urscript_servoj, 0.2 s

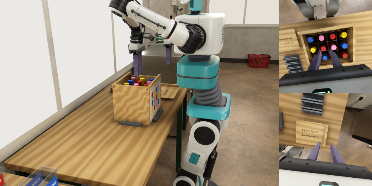R joints 117 97 -115 121 -92 93 21, 315 -445 201, -1 0 -100, 6 -100 0, 44. L joints 120 17 -113 111 -66 68 -93, 363 33 243, 0 -1 -100, -6 100 -1, 37. Torso joints 396. Base. Camera -143 1309 614, 34 -88 -34, -93 -36 -3
servoj([2.0404, 1.6957, -2.0084, 2.1134, -1.6037, 1.6302, 0.3729]) # right
rq_move(168) # right
servoj([2.0999, 0.2914, -1.9809, 1.9414, -1.1549, 1.1819, -1.6225]) # left
rq_move(181) # left
set_torso([0.396])
set_base([0.000, 0.000, 0.0000])

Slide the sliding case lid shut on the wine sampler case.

servoj([1.9660, 1.6695, -2.1086, 2.0882, -1.6774, 1.4646, 0.3809]) # right
servoj([2.1311, 0.4503, -2.0237, 2.0390, -1.1782, 1.1995, -1.6867]) # left
set_base([0.000, 0.000, 0.0002])
